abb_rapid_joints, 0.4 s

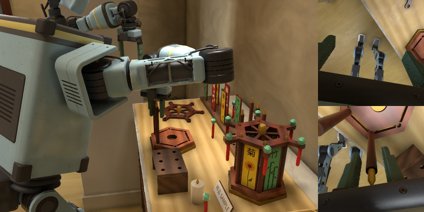R joints 121 53 -105 137 88 -81 67, 337 -204 176, 0 0 -100, 28 -96 0, 34. L joints 116 23 -74 92 -85 108 -109, 491 87 330, 0 0 -100, 0 -100 0, 110. Torso joints 450. Base. Camera -462 -937 683, 68 61 -40, 66 -75 -3
T_ROB_R: MoveAbsJ [120.6,53.0,-105.2,136.7,88.2,-80.8,67.0], vmax, fine, tool0;
T_ROB_R: g_MoveTo 33.9;
T_ROB_L: MoveAbsJ [116.2,22.6,-74.0,91.8,-84.8,107.6,-109.2], vmax, fine, tool0;
T_ROB_L: g_MoveTo 110.0;
Set_torso [450.4];
Set_base [0.0,0.0,0.0];

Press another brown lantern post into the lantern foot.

T_ROB_R: MoveAbsJ [130.4,57.2,-98.9,133.3,102.6,-88.5,52.8], vmax, fine, tool0;
T_ROB_L: MoveAbsJ [116.2,22.5,-74.0,91.8,-84.8,107.6,-109.2], vmax, fine, tool0;
Set_base [-0.1,0.2,0.0];
